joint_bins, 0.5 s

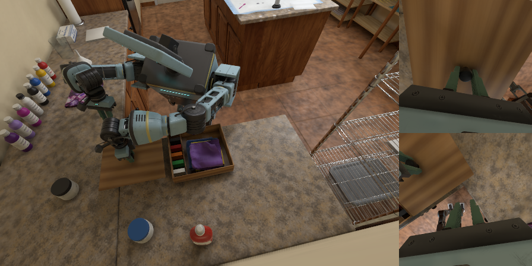R joints 143 49 -79 115 108 -105 60, 441 -221 1094, 16 0 -99, 16 -99 2, 22. L joints 137 -5 -92 58 106 -95 3, 550 -67 1008, 0 0 -100, -87 -49 0, 27. Torso joints 359. Base. Camera 825 398 1763, -53 -23 -82, -32 95 -5

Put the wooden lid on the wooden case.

128 128 128 128 128 128 128 51 135 165 138 181 132 121 147 46 128 128 128 128
